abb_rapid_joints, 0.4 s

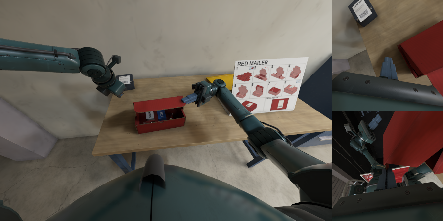R joints 45 26 -30 65 131 -103 7, 464 -117 179, -44 90 0, 2 1 -100, 2. L joints 121 38 -124 110 79 -60 37, 530 172 186, 49 2 -87, -52 -79 -31, 0. Torso joints 367. Base. Head -5 46. Camera 109 -7 496, 69 -6 -72, -9 -100 0
T_ROB_R: MoveAbsJ [44.5,26.3,-29.9,64.9,130.8,-103.2,6.8], vmax, fine, tool0;
T_ROB_R: g_MoveTo 2.1;
T_ROB_L: MoveAbsJ [121.0,38.1,-124.1,109.5,79.0,-59.6,36.8], vmax, fine, tool0;
T_ROB_L: g_MoveTo 0.0;
Set_torso [367.3];
Set_base [0.0,0.0,0.0];
Set_head [-4.9,46.0];

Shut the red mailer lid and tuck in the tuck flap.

T_ROB_R: MoveAbsJ [42.0,27.0,-27.2,69.8,120.7,-101.4,-17.8], vmax, fine, tool0;
T_ROB_R: g_MoveTo 0.0;
T_ROB_L: MoveAbsJ [110.4,19.4,-117.0,74.0,101.2,-68.1,-13.2], vmax, fine, tool0;
Set_base [-0.1,-0.2,0.0];
